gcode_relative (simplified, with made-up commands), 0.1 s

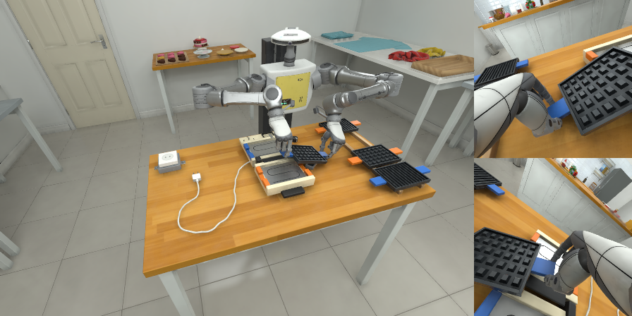R 640 -282 896, 0 -1 -100, 100 -3 0, 15, tips 15 31 133, 18 76 135, 7 49 68, -11 47 60. L 621 -62 818, -2 -33 -94, -99 -11 6, 16, tips 15 -28 134, 17 -73 135, 7 -48 71, -11 -45 63. Base. Camera 1361 -637 1475, -78 17 -61, 25 97 -6

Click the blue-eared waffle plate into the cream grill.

T1 G91 G1 X0.0 Y0.0 Z0.0 A0.0 B0.0 C0.0 S0.9
T2 G91 G1 X0.5 Y2.3 Z6.3 A1.6 B0.0 C-0.1 S1.2
T2 M100 (middle) 0.0 -0.5 -1.0
T2 M100 (ring) 0.0 -0.5 -0.9
